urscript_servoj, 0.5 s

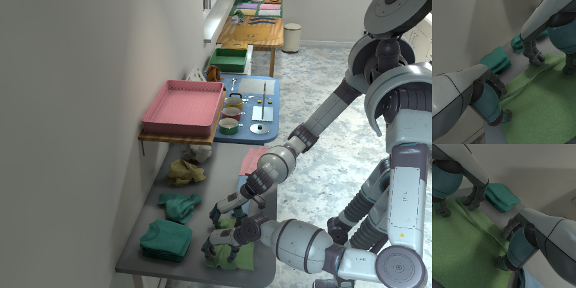R joints 44 6 -66 93 -5 -78 57, 589 210 765, 7 -1 -100, 98 18 7, 53, tips 22 16 153, 30 90 154, 6 90 154. L joints 18 57 -28 107 30 -43 31, 590 372 764, 7 1 -100, -98 16 -7, 44, tips 22 -25 152, 30 -90 154, 6 -89 154. Torso joints 535. Base. Camera 456 1285 1892, 13 -82 -56, -99 -15 -1
servoj([0.7611, 0.1087, -1.1453, 1.6277, -0.0882, -1.3531, 1.0010]) # right
rq_move(140) # right
set_thumb([0.022, 0.016, 0.153]) # right
set_index([0.030, 0.090, 0.154]) # right
set_middle([0.006, 0.090, 0.154]) # right
servoj([0.3059, 0.9971, -0.4972, 1.8744, 0.5201, -0.7587, 0.5485]) # left
rq_move(160) # left
set_thumb([0.022, -0.025, 0.152]) # left
set_index([0.030, -0.090, 0.154]) # left
set_middle([0.006, -0.089, 0.154]) # left
set_torso([0.535])
set_base([0.000, 0.000, 0.0000])

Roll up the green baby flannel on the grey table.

servoj([0.7788, 0.1125, -1.1471, 1.6566, -0.0720, -1.3848, 0.9993]) # right
rq_move(149) # right
set_thumb([0.022, 0.018, 0.153]) # right
set_index([0.030, 0.088, 0.154]) # right
set_middle([0.006, 0.088, 0.154]) # right
servoj([0.3091, 1.0165, -0.4875, 1.9032, 0.5351, -0.7805, 0.5553]) # left
rq_move(158) # left
set_thumb([0.022, -0.023, 0.153]) # left
set_index([0.030, -0.091, 0.154]) # left
set_middle([0.006, -0.088, 0.154]) # left
